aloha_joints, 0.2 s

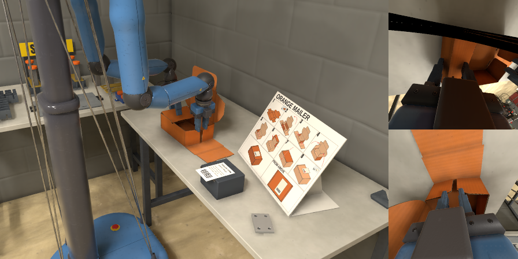R joints -10 -4 97 9 -87 100, 421 -116 81, 8 18 -98, -100 1 -8, 27. L joints -9 -1 91 18 -87 8, 419 93 71, 0 -32 -95, 0 -95 32, 46. Torso joints 818. Base. Camera -344 -1199 725, 50 74 -44, 84 -55 3
[-0.151, -0.025, 1.595, 0.320, -1.526, 0.142, 0.49, -0.182, -0.070, 1.696, 0.159, -1.515, 1.752, 0.28, 0.818, 0.000, 0.000, 0.000]

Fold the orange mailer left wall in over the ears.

[-0.250, -0.007, 1.571, 0.164, -1.518, 0.241, 0.49, -0.181, -0.059, 1.653, 0.164, -1.497, 1.748, 0.31, 0.817, 0.000, 0.000, 0.000]
